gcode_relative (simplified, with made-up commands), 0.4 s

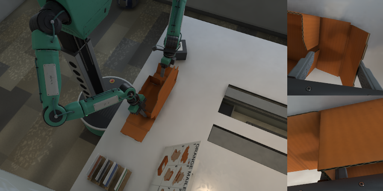R 537 -216 18, 49 1 -87, -2 100 0, 2. L 517 79 72, 0 -27 -96, -1 96 -27, 81. Base. Camera 843 -704 1218, -27 43 -86, 87 49 -3

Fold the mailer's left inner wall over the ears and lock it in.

T1 G91 G1 X0.0 Y0.0 Z0.0 A0.0 B0.0 C0.0 S0.0
T2 G91 G1 X1.2 Y24.4 Z-3.7 A1.2 B0.1 C0.1 S27.8
